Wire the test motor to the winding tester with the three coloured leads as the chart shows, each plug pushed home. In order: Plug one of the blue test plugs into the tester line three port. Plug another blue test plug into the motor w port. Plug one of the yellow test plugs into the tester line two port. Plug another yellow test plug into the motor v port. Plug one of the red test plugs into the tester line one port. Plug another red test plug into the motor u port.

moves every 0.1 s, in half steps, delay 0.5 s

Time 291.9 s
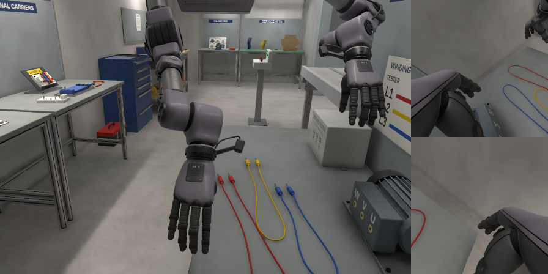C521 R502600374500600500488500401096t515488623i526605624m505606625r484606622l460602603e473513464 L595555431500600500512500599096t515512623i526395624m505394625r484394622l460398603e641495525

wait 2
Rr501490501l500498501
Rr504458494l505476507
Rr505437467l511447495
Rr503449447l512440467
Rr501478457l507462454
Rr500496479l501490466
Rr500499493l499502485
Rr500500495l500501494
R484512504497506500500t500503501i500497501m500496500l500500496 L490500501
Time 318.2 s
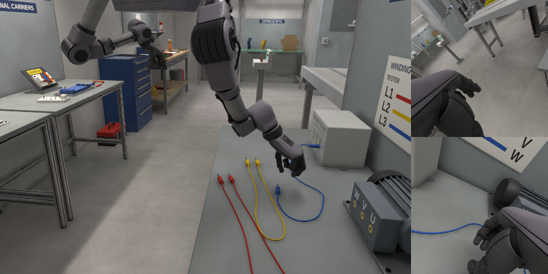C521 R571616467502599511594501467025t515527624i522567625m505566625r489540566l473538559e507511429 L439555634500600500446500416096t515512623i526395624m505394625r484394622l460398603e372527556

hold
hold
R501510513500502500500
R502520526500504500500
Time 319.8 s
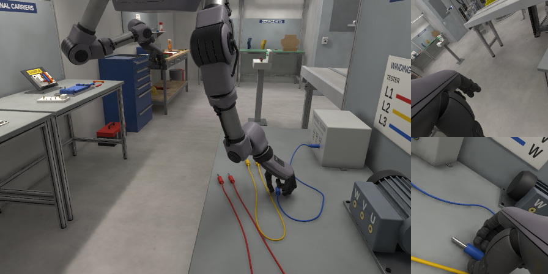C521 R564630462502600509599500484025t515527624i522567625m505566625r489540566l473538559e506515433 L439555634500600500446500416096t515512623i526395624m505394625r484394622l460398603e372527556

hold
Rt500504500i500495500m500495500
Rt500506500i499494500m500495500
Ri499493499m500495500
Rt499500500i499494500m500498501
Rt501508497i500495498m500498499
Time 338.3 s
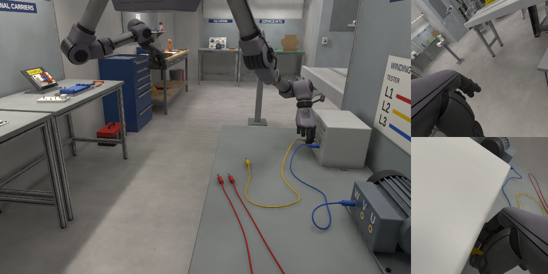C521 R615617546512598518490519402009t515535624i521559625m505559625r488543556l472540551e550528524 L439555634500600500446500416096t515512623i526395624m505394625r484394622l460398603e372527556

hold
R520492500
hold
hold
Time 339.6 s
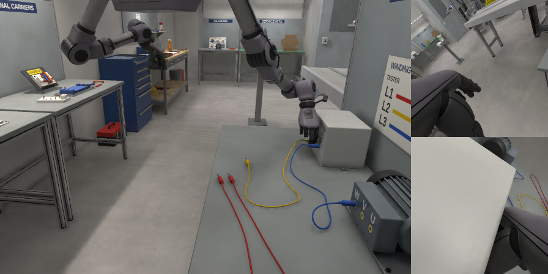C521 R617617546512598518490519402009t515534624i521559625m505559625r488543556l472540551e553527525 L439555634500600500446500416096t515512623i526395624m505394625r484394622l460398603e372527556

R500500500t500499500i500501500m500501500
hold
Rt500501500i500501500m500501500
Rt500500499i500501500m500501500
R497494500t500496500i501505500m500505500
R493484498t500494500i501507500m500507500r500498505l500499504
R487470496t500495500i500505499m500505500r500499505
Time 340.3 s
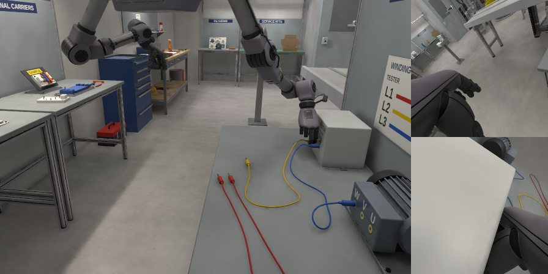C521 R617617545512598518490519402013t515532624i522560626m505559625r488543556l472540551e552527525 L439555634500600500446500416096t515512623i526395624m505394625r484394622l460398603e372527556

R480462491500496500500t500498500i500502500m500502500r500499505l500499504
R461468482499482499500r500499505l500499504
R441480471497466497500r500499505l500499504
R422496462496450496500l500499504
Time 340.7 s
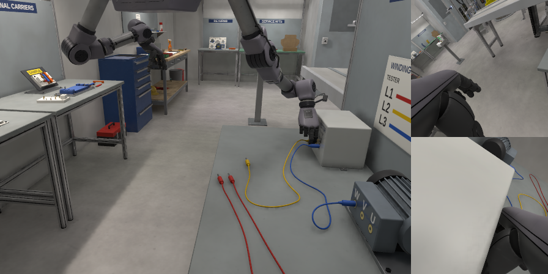C521 R617616546512598518490519402019t515530624i522563626m505563625r488543556l472540551e552527525 L439555634500600500446500416096t515512623i526395624m505394625r484394622l460398603e372527556

R415508457494440494500l500499502
R410514456494436494500
R410516453493434493500
R412516454493434493500
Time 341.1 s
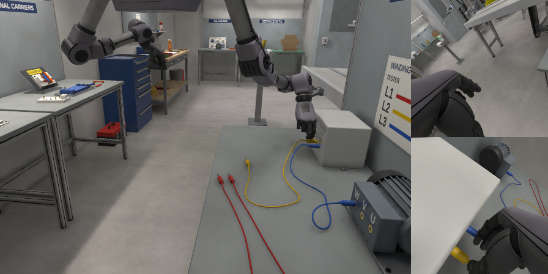C521 R613610544512598518495519402026t515526624i522567626m505567625r489541562l473539556e545534514 L439555634500600500446500416096t515512623i526395624m505394625r484394622l460398603e372527556

R410514456494432494500
R410514456494434494500
R412516454494434494500
R409516454494434494500
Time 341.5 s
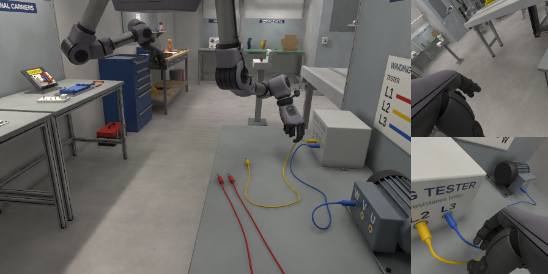C521 R595610535507598519536515408025t515526624i522567626m505567625r489540566l473538559e524541495 L439555634500600500446500416096t515512623i526395624m505394625r484394622l460398603e372527556

R412514457494434494500
R422514462494432494500
R433514468494436494500
R443514472499454496500
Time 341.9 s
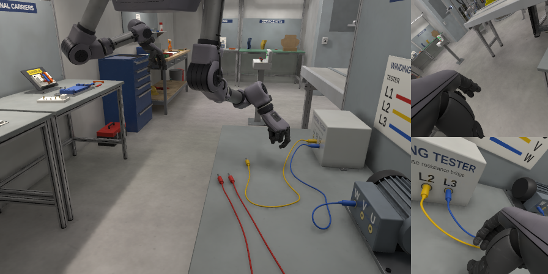C521 R573613524503599515579507439025t515526624i522567626m505567625r489540566l473538559e502539477 L439555634500600500446500416096t515512623i526395624m505394625r484394622l460398603e372527556

R448518475500470497500
R462518481500482500500
R478514488500490500500
R490508496500494500500
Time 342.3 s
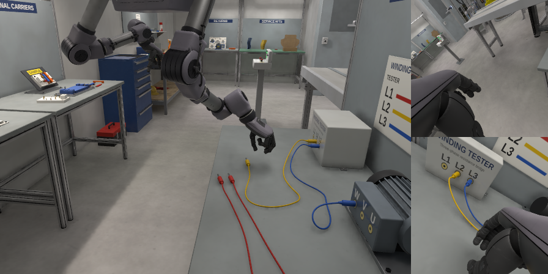C521 R556616516500599511599502483025t515526624i522567626m505567625r489540566l473538559e485530462 L439555634500600500446500416096t515512623i526395624m505394625r484394622l460398603e372527556

hold
R500500500
hold
R500500503
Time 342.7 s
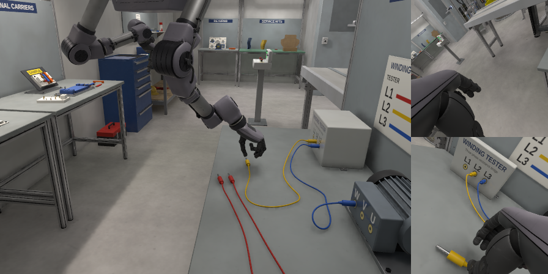C521 R547619511500600509600500504025t515526624i522567626m505567625r489540566l473538559e480525455 L439555634500600500446500416096t515512623i526395624m505394625r484394622l460398603e372527556

R501510513
R500520523
R500530525501502501500
R500534520
R500532511
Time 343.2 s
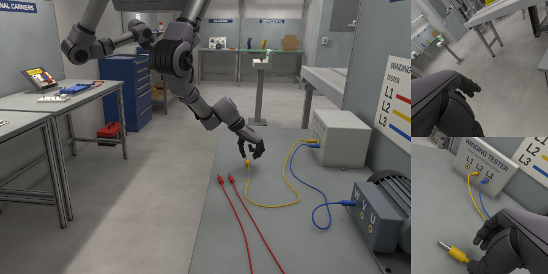C521 R546620511500600509600500505025t515526624i522567626m505567625r489540566l473538559e480524455 L439555634500600500446500416096t515512623i526395624m505394625r484394622l460398603e372527556

R500526503
R500518500
R501510499
R500504500
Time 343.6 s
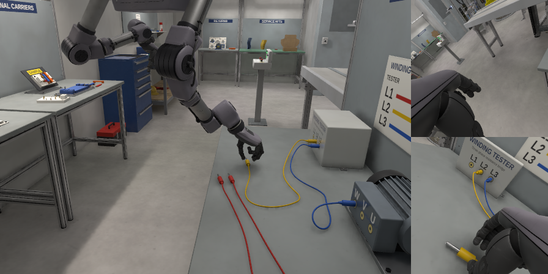C521 R546625515499600510600500504025t515526624i522567626m505567625r489540566l473538559e481527458 L439555634500600500446500416096t515512623i526395624m505394625r484394622l460398603e372527556

hold
hold
hold
Ri500497499m500499500
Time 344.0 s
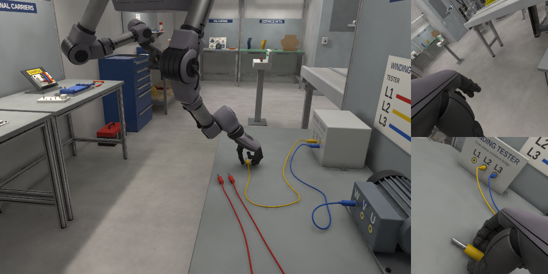C521 R546630516499600510600500504025t515526624i522567626m505567625r489540566l473538559e484529461 L439555634500600500446500416096t515512623i526395624m505394625r484394622l460398603e372527556

Rt500504500i499494499m500496500
hold
Ri500496500m500496500
Rt499503500i500497500m500496500
Rt499503500i500497500m500496500
Rt500503500i500496500m500496500
Rt500499500i500501500m500496500
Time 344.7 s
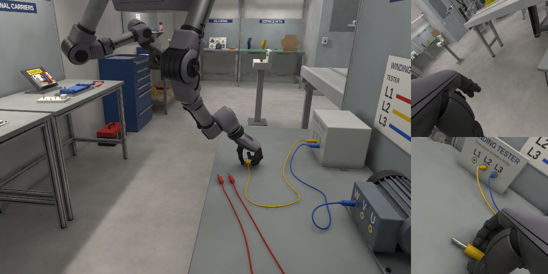C521 R546630516499600510600500504023t516527624i522564625m505565625r489540566l473538559e484530461 L439555634500600500446500416096t515512623i526395624m505394625r484394622l460398603e372527556

Rt501507498i500497499m500498499
Rt502523492i499490496m500492496r500500498l500500498
Rt504536484i499483493m500486492r500500497
Rt505537482i498481492m500483491l500500497
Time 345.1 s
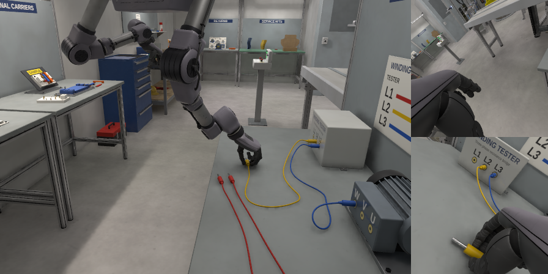C521 R546630516499600510600500504014t515531624i522560625m505560625r489540566l473538559e484530461 L439555634500600500446500416096t515512623i526395624m505394625r484394622l460398603e372527556

Ri498480491m500482490r500500497
Rt505536482r500500497l500500498
Rl500500498
Rr500501497l500500498
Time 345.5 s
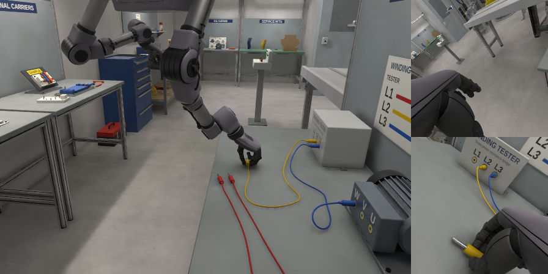C521 R546630516499600510600500504011t515533624i522559625m505558625r489540565l473538559e484530461 L439555634500600500446500416096t515512623i526395624m505394625r484394622l460398603e372527556

hold
R501498499r500501497l500501498
R507480493500504500500
R516456485500508500500
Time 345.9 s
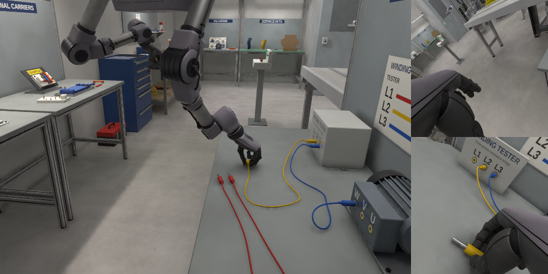C521 R546630516499600510600500504009t515534624i521559625m505558625r489540561l473538556e484530461 L439555634500600500446500416096t515512623i526395624m505394625r484394622l460398603e372527556

R528436465499514499500r500501499l500501498
R535430444497522497500
R534452417497538497500
R532476397496552496500
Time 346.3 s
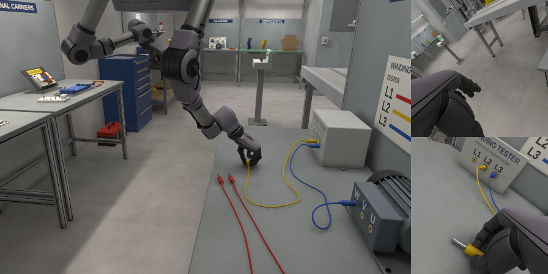C521 R546630516499599510600500504009t514534624i521559625m505558625r488541558l473538554e484529461 L439555634500600500446500416096t515512623i526395624m505394625r484394622l460398603e372527556

R532490386494558494500
R533492382493560493500
R533492379492558494500
R533492379493558496500
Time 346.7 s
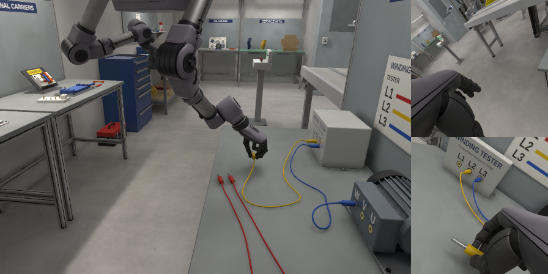C521 R550620510500600510600500497009t514535624i521558625m505558625r488542556l472539552e482525454 L439555634500600500446500416096t515512623i526395624m505394625r484394622l460398603e372527556

R535492378493560496500
R533494379492558494500
R533492379492558494500
R535492378493560496500
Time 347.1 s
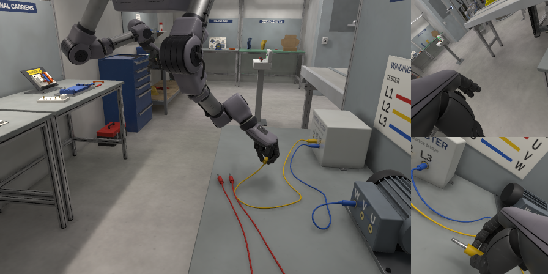C521 R557614489506600506592497461009t514535624i521558625m505558625r488542556l472539551e487521444 L439555634500600500446500416096t515512623i526395624m505394625r484394622l460398603e372527556

R536492379493558496500
R536492379492558494500
R535494389492558494500
R534500397493558496500t507536482m500481490l500501500
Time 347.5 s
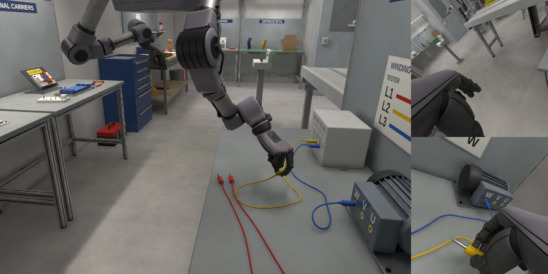C521 R565612460510599498564492424009t514534624i521558625m505558625r488542556l472539551e499516435 L439555634500600500446500416096t515512623i526395624m505394625r484394622l460398603e372527556

R537516420496542496500
R541530441497526497500
R530530468497514500500
R522522482497508500500
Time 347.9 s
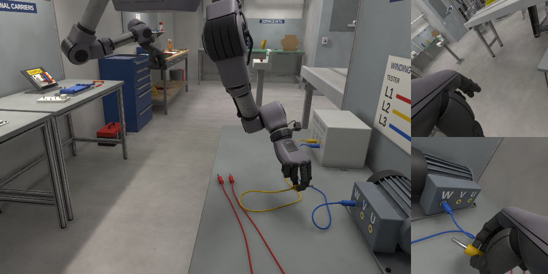C521 R572611434511599489527487405009t514534624i521558625m505558625r488542556l472539551e515510427 L439555634500600500446500416096t515512623i526395624m505394625r484394622l460398603e372527556

R509512492499504499500
R504506496
hold
hold
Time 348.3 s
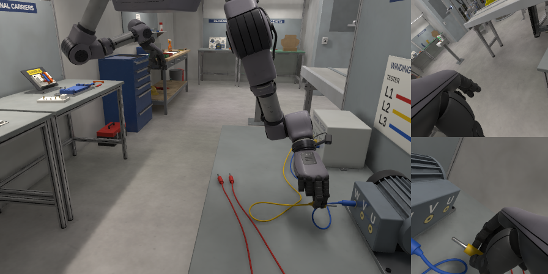C521 R579614417509598483497484401009t515534624i521558625m505558625r488543556l472540551e528509428 L439555634500600500446500416096t515512623i526395624m505394625r484394622l460398603e372527556

hold
R516500499
R530498496499500501500
R541498497499498501500
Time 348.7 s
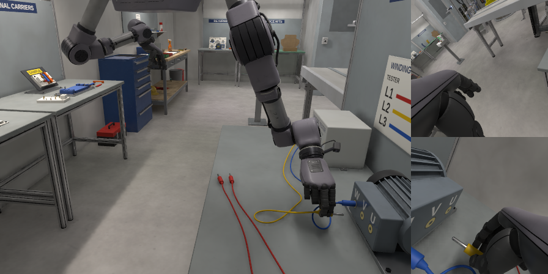C521 R582617415509598482493483402009t515534624i521558625m505558625r488542556l472540551e529512431 L439555634500600500446500416096t515512623i526395624m505394625r484394622l460398603e372527556

R540498495
R535498496
R528498498
R520500498
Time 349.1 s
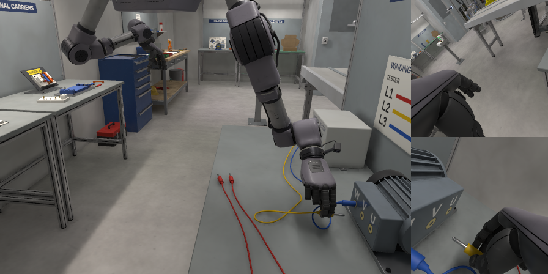C521 R582617414509598482493483402009t515534624i521558625m505558625r488542556l472540551e530513432 L439555634500600500446500416096t515512623i526395624m505394625r484394622l460398603e372527556

R514500497
R510500499
hold
hold
